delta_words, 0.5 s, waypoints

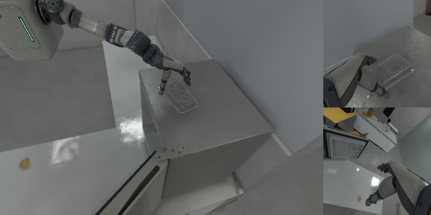R -523 215 443, 0 100 0, 15 0 -99, 96, tips 15 -12 123, 21 106 124, 4 106 125, -13 107 122, -28 104 102. L 74 455 492, 16 98 -14, -91 9 -41, 96, tips 15 13 123, 21 -106 124, 4 -106 125, -13 -107 122, -28 -104 102. Camera 1007, 4 76 65, 100 -5 0

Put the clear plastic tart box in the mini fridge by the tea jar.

R right 0 L left 2 down 20 near 1 tipaway 0t500497501i500503501m500503500r500503500l500502501
